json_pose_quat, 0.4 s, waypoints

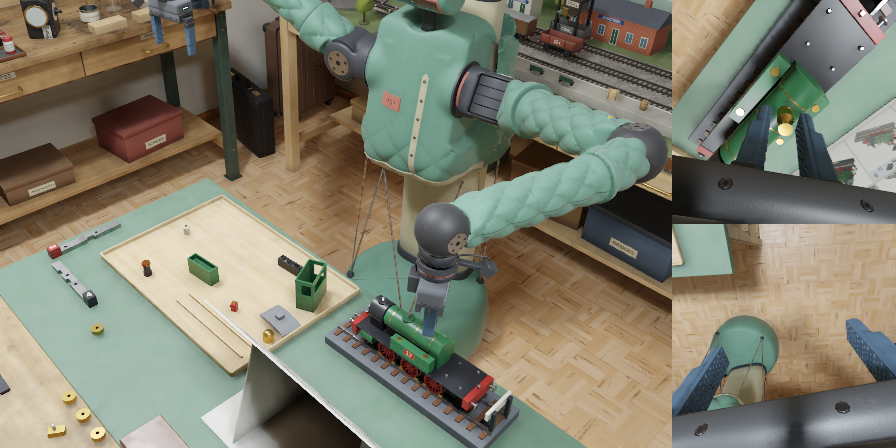R 558 -449 330, 0 0 -100, 0 -100 0, 110. L 860 513 158, 0 0 -100, 93 37 0, 24. Base. Camera 1678 925 1047, -64 -49 -60, -61 79 1
{"right": {"position": [0.558, -0.449, 0.330], "rotation": [0.000, -1.000, 0.000, 0.001], "gripper": 0.110}, "left": {"position": [0.860, 0.513, 0.158], "rotation": [0.000, -0.563, -0.826, 0.001], "gripper": 0.024}, "base": [0.000, 0.000, 0.000]}

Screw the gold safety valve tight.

{"left": {"rotation": [-0.001, -0.452, -0.892, 0.000], "gripper": 0.002}}
